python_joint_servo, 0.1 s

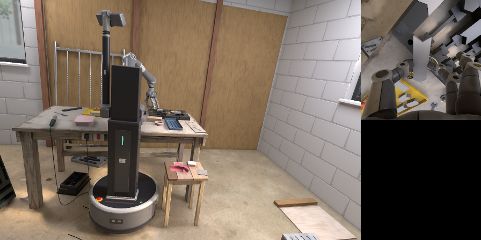R joints -20 46 -43 94 20 65 73, 638 -100 90, 0 0 -100, -59 -81 0, 32, tips 0 -29 175, 30 94 176, 0 26 177, -30 96 176. Torso joints 716. Base. Camera -1557 -324 600, 96 -6 -28, -3 -99 11
arm.servo_j([-0.355, 0.806, -0.748, 1.643, 0.340, 1.126, 1.272])
arm.gripper.move(0.032)
arm.move_thumb(0.000, -0.029, 0.175)
arm.move_index(0.030, 0.094, 0.176)
arm.move_middle(0.000, 0.026, 0.177)
arm.move_ring(-0.030, 0.096, 0.176)
torso.move(0.716)
base.move(0.000, 0.000, 0.000)

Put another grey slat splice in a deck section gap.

arm.servo_j([-0.315, 0.889, -0.823, 1.548, 0.390, 1.210, 1.497])
arm.gripper.move(0.017)
arm.move_thumb(0.000, -0.016, 0.171)
arm.move_middle(0.000, 0.006, 0.170)
